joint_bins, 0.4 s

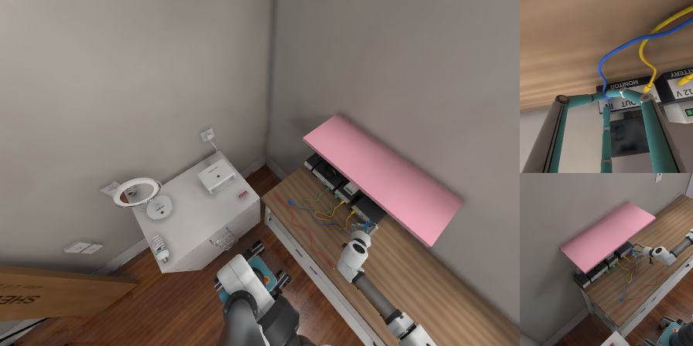R joints 91 53 -120 124 5 -68 58, 672 -189 806, 80 -3 -59, 42 73 53, 18, tips 0 -10 200, 12 -1 199, -21 12 200. Torso joints 255. Base. Camera 124 41 1760, 30 36 -88, 76 -65 0

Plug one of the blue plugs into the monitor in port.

134 128 116 134 122 124 97 12 128 128 128 128 128 128 128 128 128 128 128 128 128
